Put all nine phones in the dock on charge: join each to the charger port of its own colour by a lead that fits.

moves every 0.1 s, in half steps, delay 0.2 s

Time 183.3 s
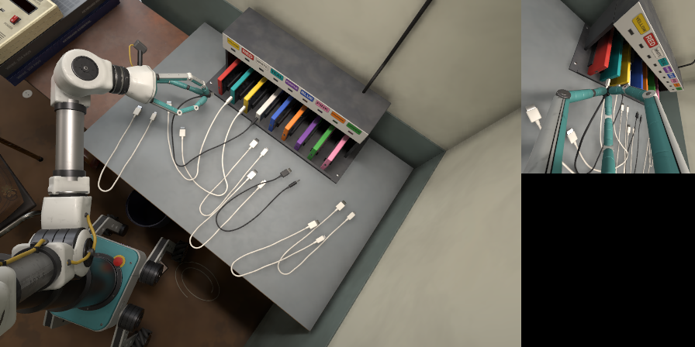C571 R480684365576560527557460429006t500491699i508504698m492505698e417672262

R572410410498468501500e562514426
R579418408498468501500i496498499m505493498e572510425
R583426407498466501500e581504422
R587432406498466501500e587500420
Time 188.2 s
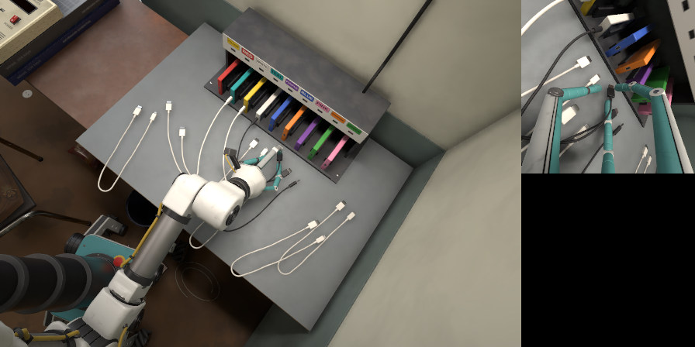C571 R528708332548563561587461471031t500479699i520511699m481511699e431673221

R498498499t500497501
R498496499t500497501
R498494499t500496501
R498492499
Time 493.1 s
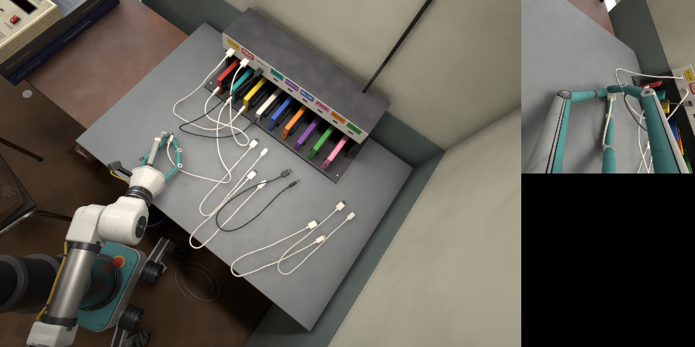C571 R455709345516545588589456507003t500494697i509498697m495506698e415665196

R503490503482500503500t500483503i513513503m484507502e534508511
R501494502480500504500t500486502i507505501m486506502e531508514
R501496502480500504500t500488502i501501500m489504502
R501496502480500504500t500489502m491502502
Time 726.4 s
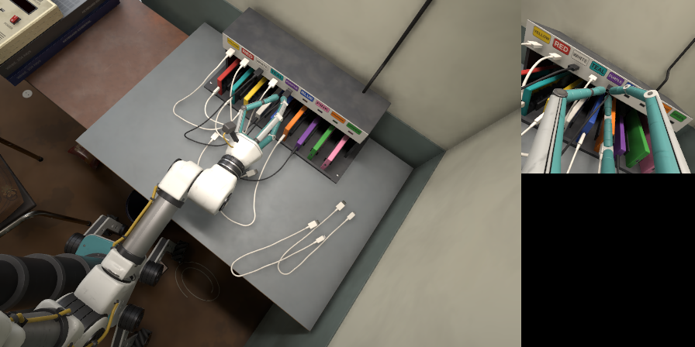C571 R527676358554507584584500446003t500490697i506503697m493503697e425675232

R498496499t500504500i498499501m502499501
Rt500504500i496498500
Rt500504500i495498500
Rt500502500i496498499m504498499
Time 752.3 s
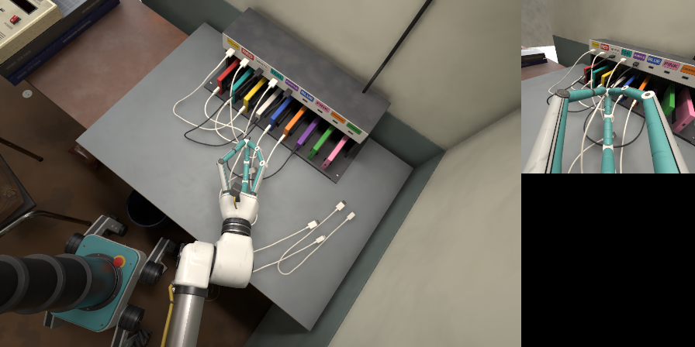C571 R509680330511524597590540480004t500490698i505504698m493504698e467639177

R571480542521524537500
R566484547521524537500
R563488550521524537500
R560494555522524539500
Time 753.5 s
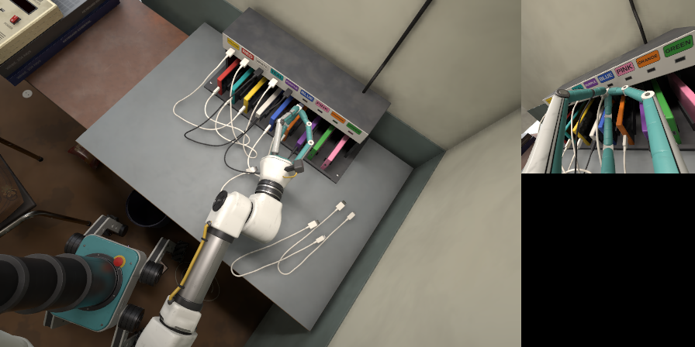C571 R538676351534506594547585478004t500489698i506504698m493505698e458664208

hold
hold
Ri492495497m508494497
Rt500507498
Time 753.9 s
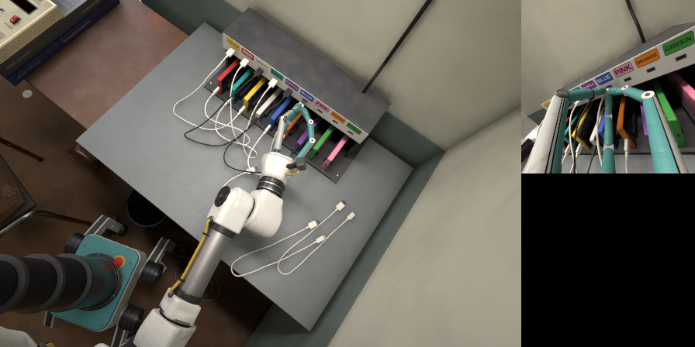C571 R540676352535506593544587478004t500490698i506504698m493505698e457666212

hold
Ri492495496m509494496
Rt500508498i491494496
Rm510493496
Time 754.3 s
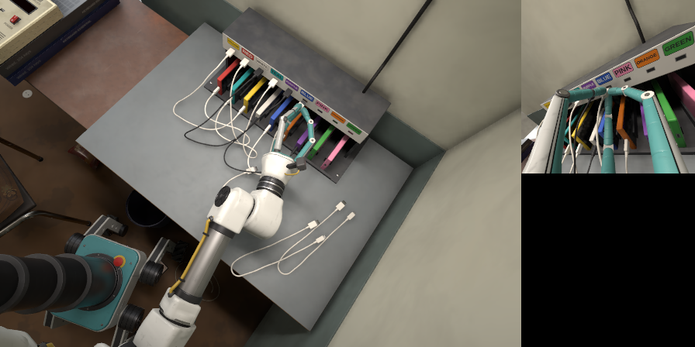C571 R540676352535506593544587478004t500490698i505504698m493505698e457666212

R495494497
Rt500509497i490494496
hold
Rm511493496
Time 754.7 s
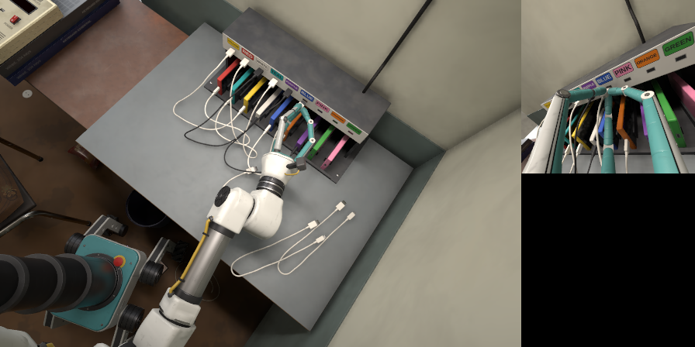C571 R539675352535506593544587478003t500490699i505503698m493505698e457666212

Ri490493495m512492495
Rt500510497i489493495
hold
R498498501501500502500t500511496i488492494m513491494
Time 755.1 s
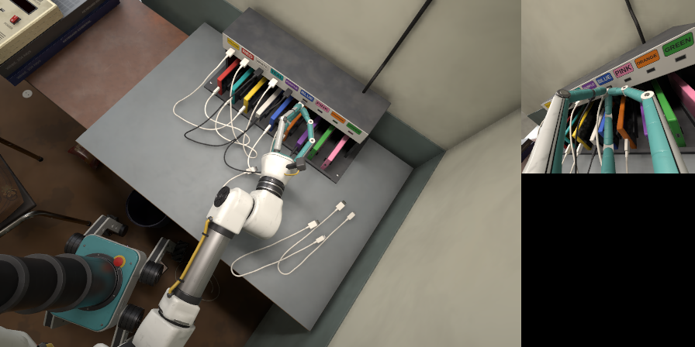C571 R539675352535506593544587478003t500490699i505503698m493505699e456666212

R502498501502498506500i487492494
R503498503502494506500t500511496m514491494
R505496503501492504500
hold
R501496502
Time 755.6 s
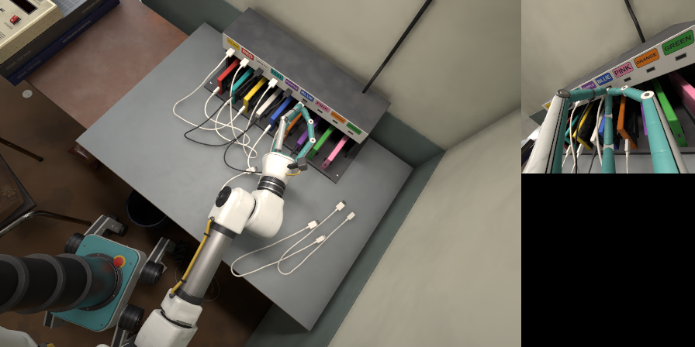C571 R540676352533506594543588479003t500490699i505503698m494505699e461663210

R501496502500498500500
R501496502500498500500
R499496502
hold
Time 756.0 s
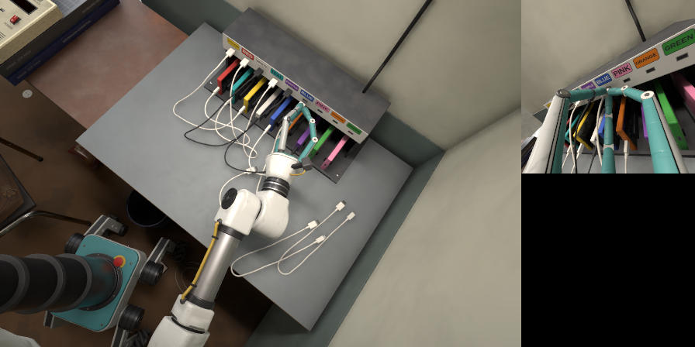C571 R541676353531506595543588481003t500490699i505503698m494505699e465661208

R496496501
hold
hold
hold
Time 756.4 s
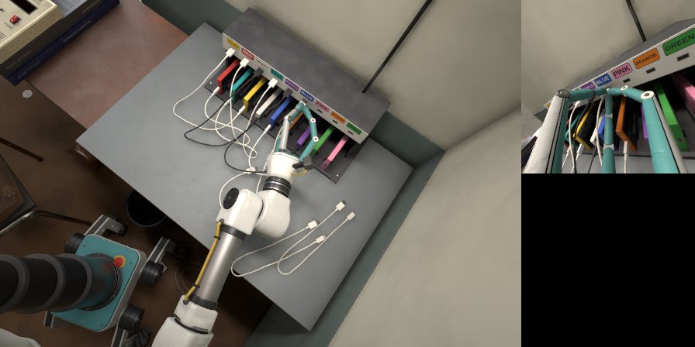C571 R541676353531506595543588481002t500491699i505503698m494505699e466660208

hold
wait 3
R497494503
hold
hold
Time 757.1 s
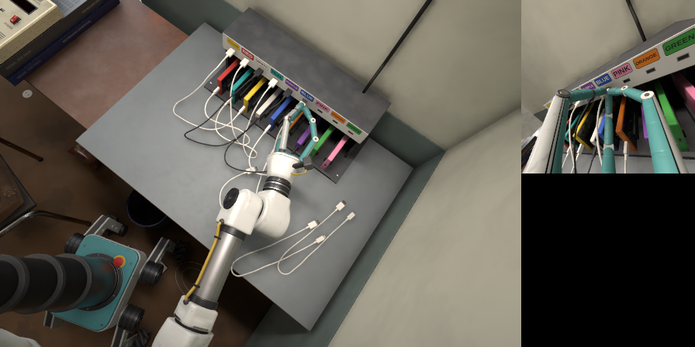C571 R541676353531506595543588481002t500491699i504503698m494505699e466660208

R497496503
hold
hold
hold
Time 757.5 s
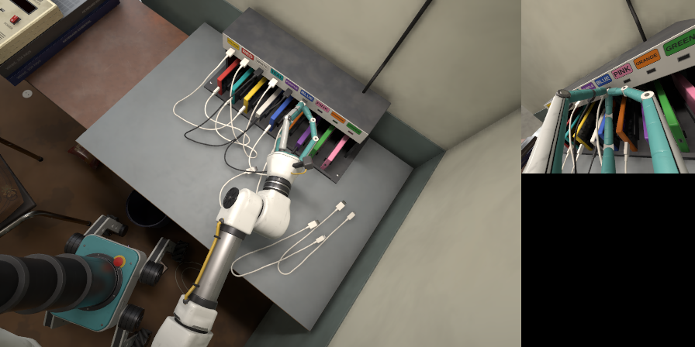C571 R541676353531506595543588481002t500491698i504503698m494505699e466661208

hold
hold
R496496501
R494496502
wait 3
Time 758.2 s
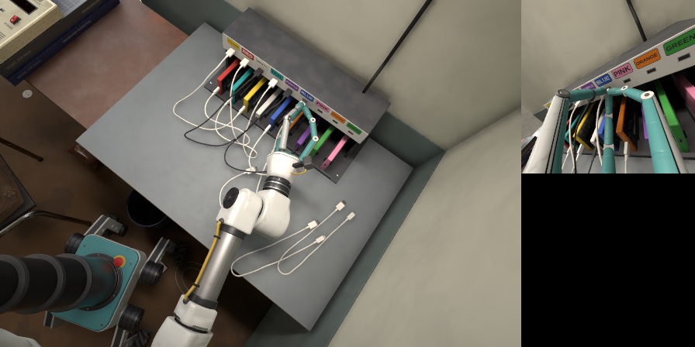C571 R541676353531506595543588481002t500491698i504503698m494505699e466661209

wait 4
R496494501t500511496
hold
Ri487492494
R499494502
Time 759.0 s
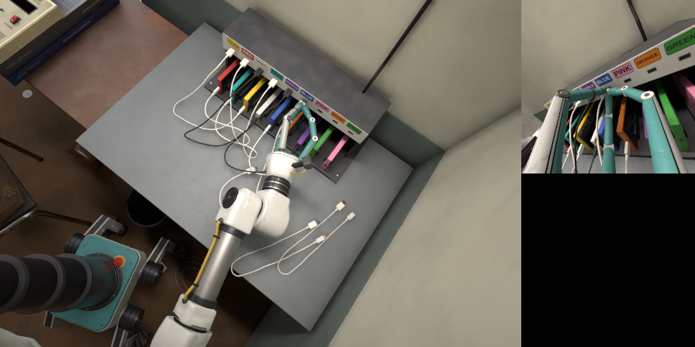C571 R540676353531506595543588481002t500491698i504503698m494505699e465661209

hold
R499496502
R499496502
hold
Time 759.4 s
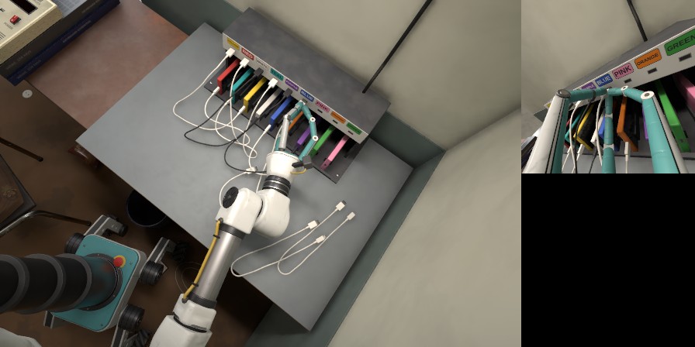C571 R540675353531506595543588481002t500491698i504503698m494505699e465661209

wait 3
R499496502t500512496i486491494m515489493
Rm516489493
R501496504501500502500t500513495
hold
hold
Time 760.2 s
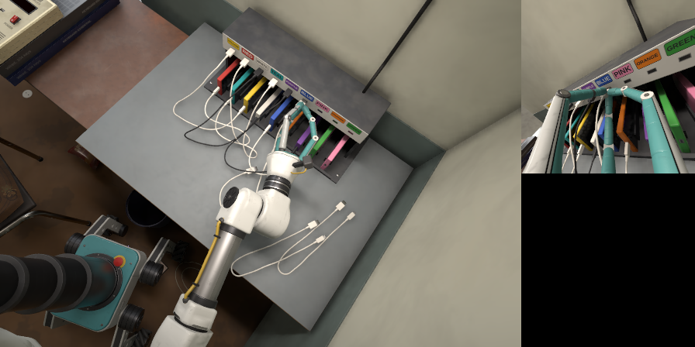C571 R541675353531506595543588481002t500491698i504503698m494505699e466661209

R499496504
hold
R499496504
hold
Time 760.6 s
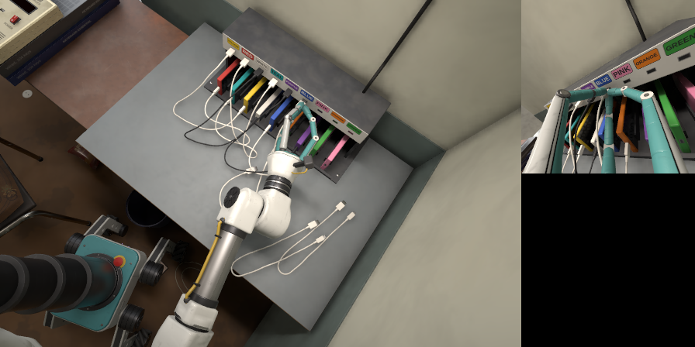C571 R541676353531506595542589481001t500491698i503503698m494506698e466661209

R499496504
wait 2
R499496504t500513495i485490493m517488492
R500496506
R502496506
R502498508
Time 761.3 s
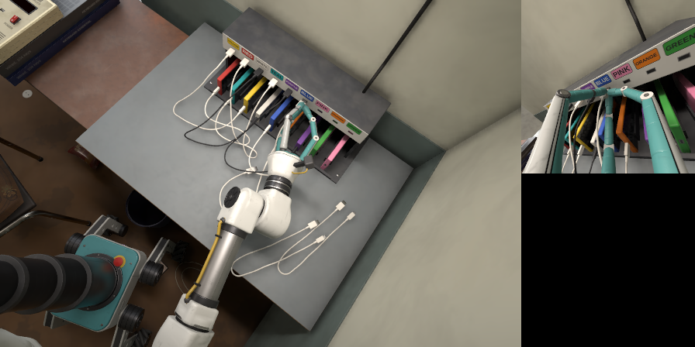C571 R541676353531506595542589481001t500491698i503503698m494506698e467661209

hold
R502498508
hold
hold
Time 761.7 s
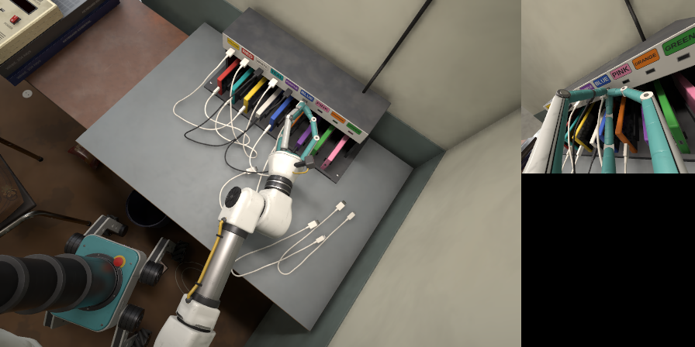C571 R542676354531506595542589481001t500492698i503503697m495506698e467660209

hold
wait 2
R500496508t500515495i484489492m518486491
Ri483489491m519486490
R501496510499500498500
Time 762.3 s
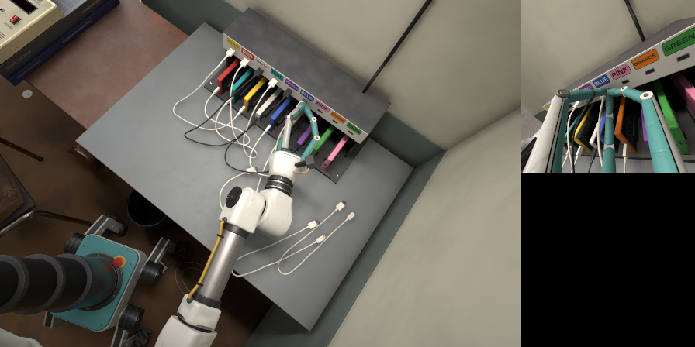C571 R542676354531506595542589481001t500492698i502503697m495506698e468660209

R501496510
R501496510
hold
hold
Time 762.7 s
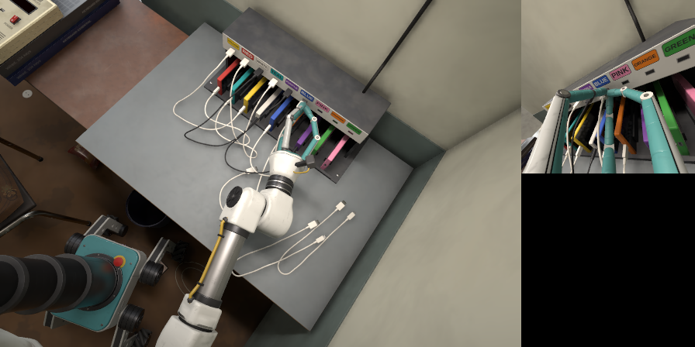C571 R542676354531506595542589481000t500492698i502502697m495506698e468660209

hold
hold
R500496508t500516494i483489492m520485490
hold
R502496508
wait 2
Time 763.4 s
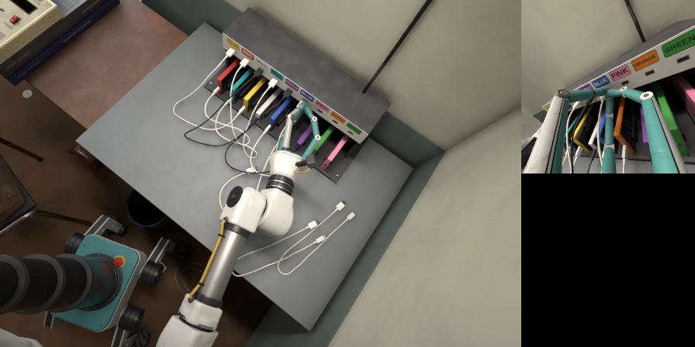C571 R542676354531506595542589481000t500492698i501502696m495507698e469660209

R500496508
hold
hold
hold
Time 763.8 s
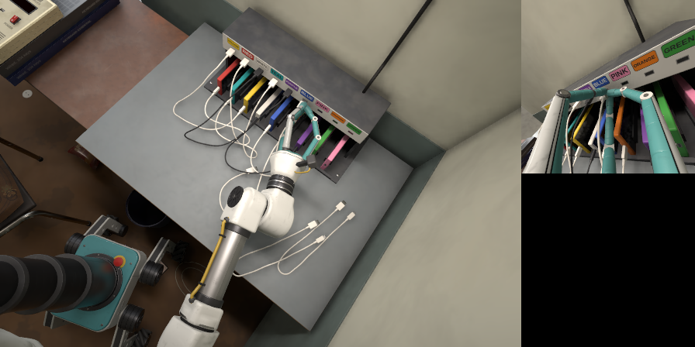C571 R543676354531506595542589481000t500492698i501502696m495507698e469659209

R500496508
hold
R501496510
hold
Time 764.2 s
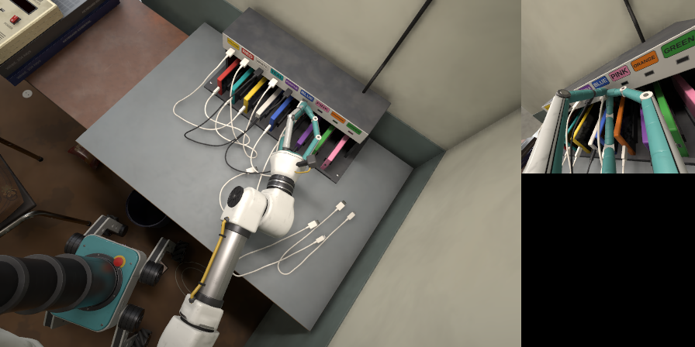C571 R543676354531506595542589481000t500492698i502501696m495507698e469659209

hold
hold
hold
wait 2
R499496511t500517494i482489491m521483489
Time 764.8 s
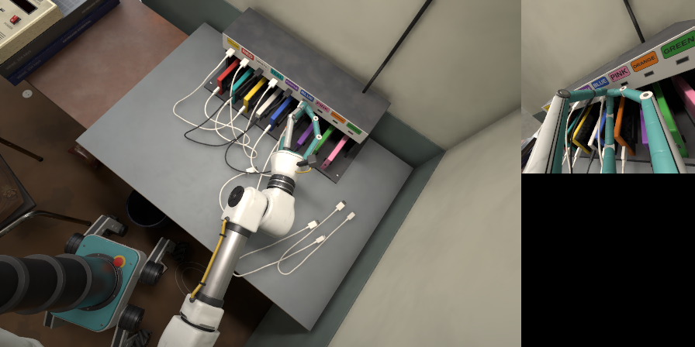C571 R543676354531506595542589481000t500492697i501501696m495507698e469659209

R498496507i483491491m519483489
R494496502t500516494
R494494500t500500502i502503504m498495502
Ri503503504
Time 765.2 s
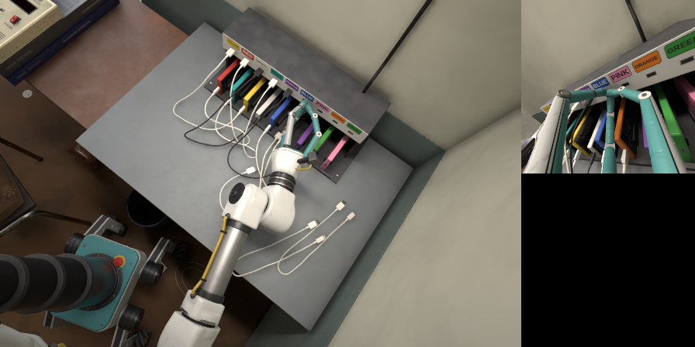C571 R543676356531506595542588481000t500493698i499498695m499507698e469660211

Rt500503501m500494502
Rt500507499m501494500
R498496499t500504498i500501500m502494498
R498496501t500513495i490495496m512488493
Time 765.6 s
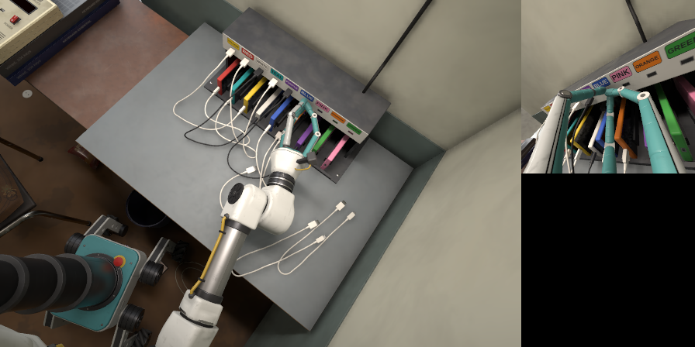C571 R543675355531506595542588481000t500491701i501499698m496507701e468660211

Rt500520492i481490491m522482488
Rt500523490i477488488m526480485
Ri478489488
Rt500522490i480490488
R495496497t500517492i485493491m519483488
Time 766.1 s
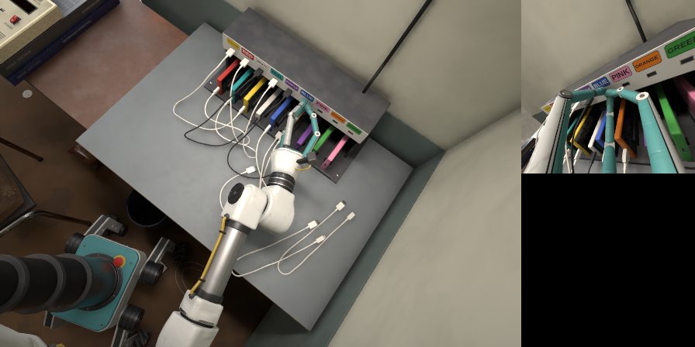C571 R543675355531506595542589481000t500492699i497498697m498507700e469660211

R492496494t500505496i499502498m505491495
R490496486t500494499i512510502m492498499
R485496477t500492501i515512504m489500501
R484496467494494493500
R483494463487488483500t500497501i506504502
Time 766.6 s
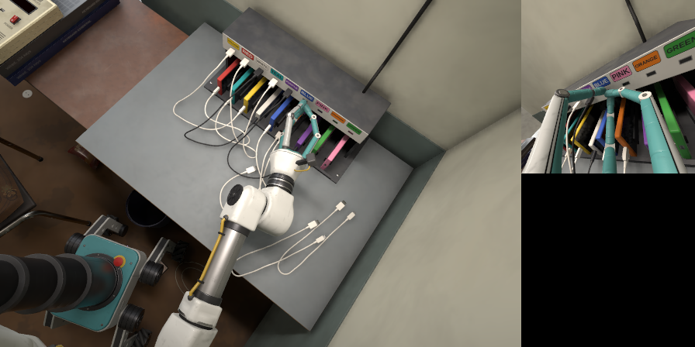C571 R542675354531506595542588481008t500487698i507505698m492506699e468660209

R482492461480482475500t500501500m499500500
R480494462474478470500i500499500
R479494463472478469500
R477496465472478469500t500501500i500499500
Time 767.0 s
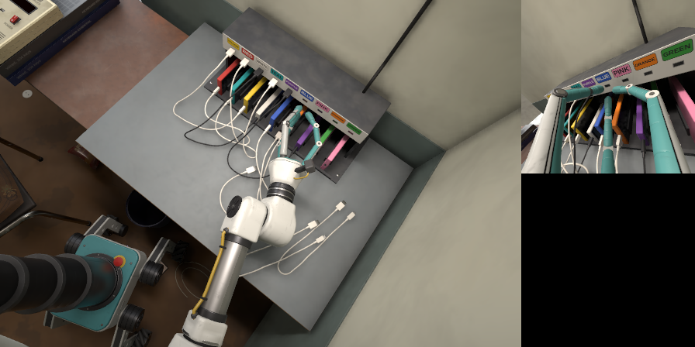C571 R540676349526511596551583477017t500484699i512509700m488507700e472655202

R477496465472478469500i500499500
R477498465471478467500
R476500467471480467500
R476502467471480467500t500501500i499499500
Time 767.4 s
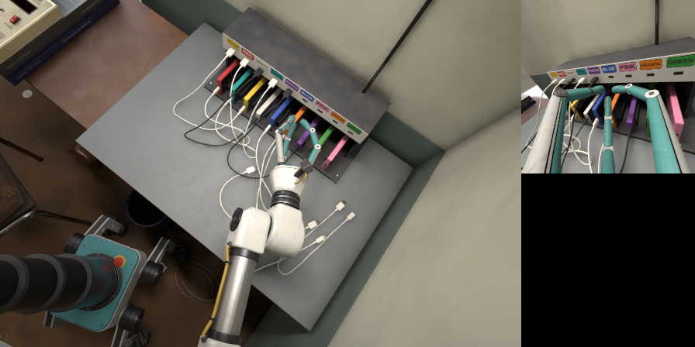C571 R536677342516524596569566472016t500486699i512508700m488507700e483640192

R476502469471482467500
R476504467471482467500
R476506469471482467500
R474506470471482467500
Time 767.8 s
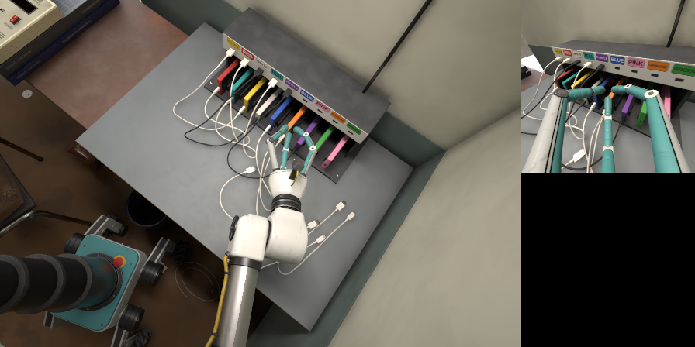C571 R532678337512537592583548470014t500486699i512507700m488507700e485634188

R474508470470482467500
R474510470470482467500
R475510472471484465500e513470488
R475512472471484465500e512474490
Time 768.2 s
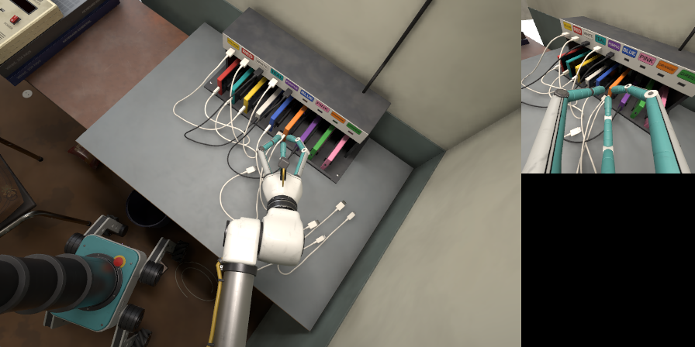C571 R529681331511550586592527473014t500486699i512507700m488507700e487630185

R473514472471484465500
R473516472471484465500
R472520475471484467500
R472522475471484465500
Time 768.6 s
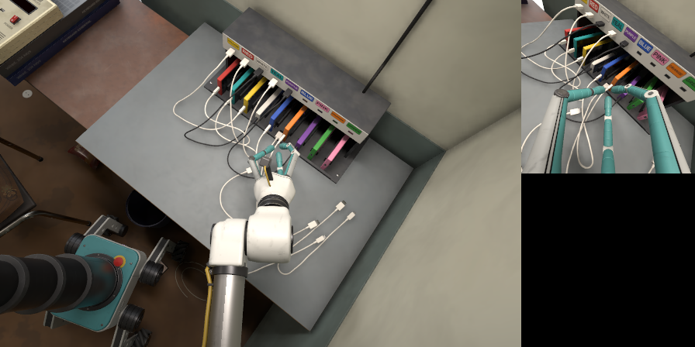C571 R526684327513560579597508478014t500486699i512507700m488507700e487628184

R472524477473484464500
R472526477473484464500
R473526479476484467500
R476526482479486473500
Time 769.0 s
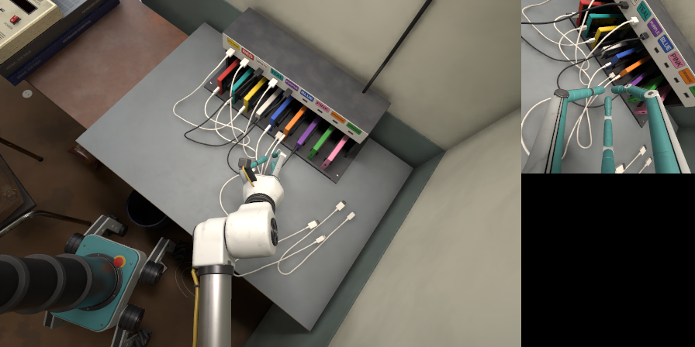C571 R521689322520569569598484488014t500486699i512507700m488507700e487627183

R481522487483490478500
R485518490487492483500
R488512493490494488500e507494504
hold
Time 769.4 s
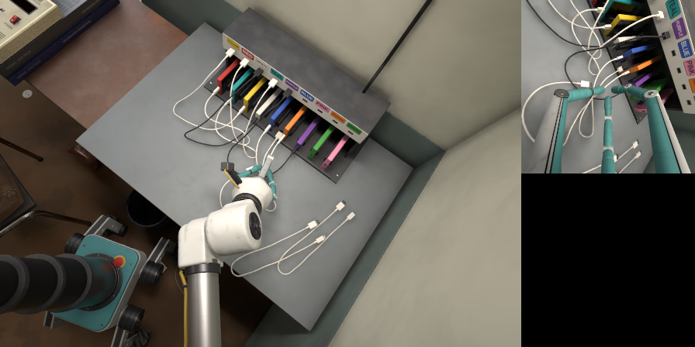C571 R519693319525573563595470497014t500486699i512507700m488507700e487628184

R495502497496498495500
hold
hold
R496498501500500500500
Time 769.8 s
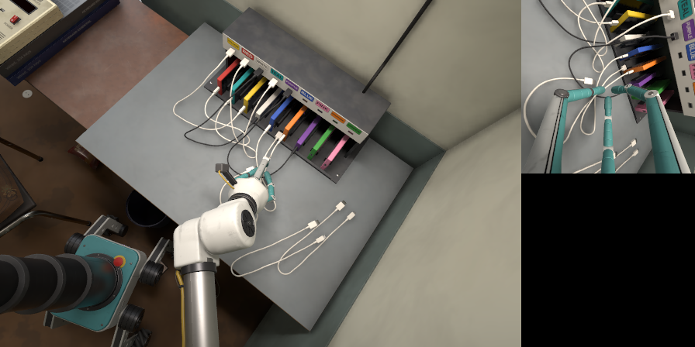C571 R518694318527574561594466499014t500486699i512507700m488507700e488628185

hold
hold
R498498501
hold
hold
R500500500
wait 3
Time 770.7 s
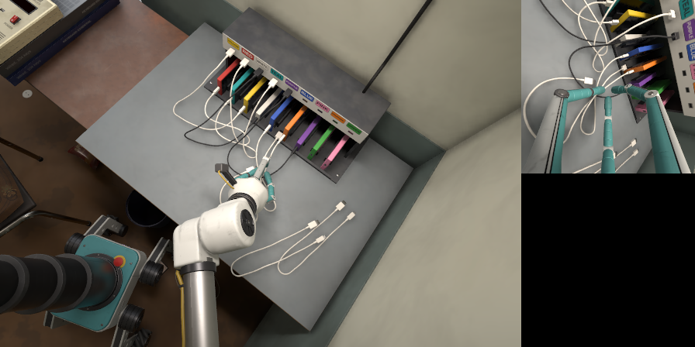C571 R518695319527574561594466499014t500486699i512507700m488507700e488628185

R498500515504502499500
R499502532508504498500
R498506551511504495500
R499512559515506494500
R500520563515506494500
